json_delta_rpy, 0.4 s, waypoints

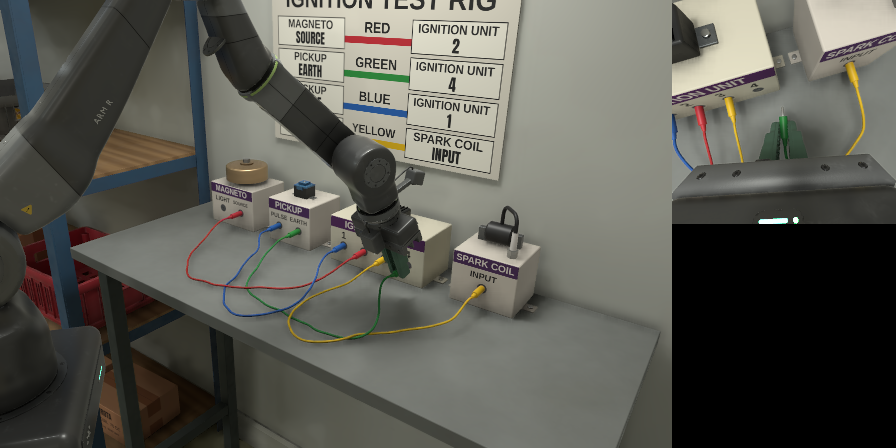R 662 149 69, 38 18 -91, 44 -90 0, 10. Camera 312 -665 496, 26 89 -37, 96 -27 2

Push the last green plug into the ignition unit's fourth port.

{"arm": {"position": {"x": 5.2, "y": 33.4, "z": -19.9}, "rotation": {"roll": -0.2, "pitch": 0.2, "yaw": 10.6}, "grip": 0.00}}
